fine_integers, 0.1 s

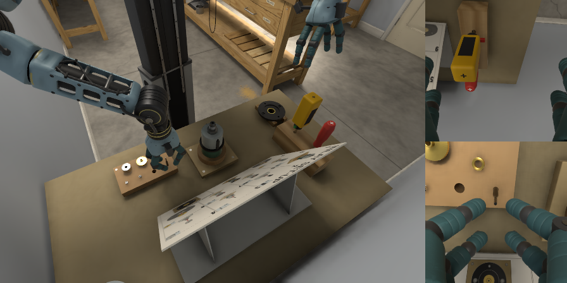R 300 -275 901, 0 0 -100, 17 99 0, 18, tips 19 -17 132, 19 17 131, -19 17 131, -19 -17 131. L 426 184 1122, 30 -5 -95, 15 99 0, 112, tips 19 66 131, 19 -66 131, -19 -66 131, -19 66 131. Base. Camera 631 -408 1442, -43 42 -80, 67 74 2
30044,-27480,90105,2616,31306,-3,1766,1886,-1705,13155,1857,1681,13093,-1857,1670,13087,-1857,-1689,13128,42572,18378,112199,2098,28244,-331,11170,1858,6609,13105,1857,-6608,13104,-1857,-6612,13102,-1857,6612,13102,0,0,0

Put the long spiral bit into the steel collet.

30091,-27406,87859,2622,31307,3,1740,1890,-1697,13157,1857,1666,13134,-1857,1661,13129,-1857,-1669,13144,42571,18376,112198,2096,28245,-339,11170,1858,6612,13103,1857,-6616,13100,-1857,-6616,13100,-1857,6616,13100,3,5,1
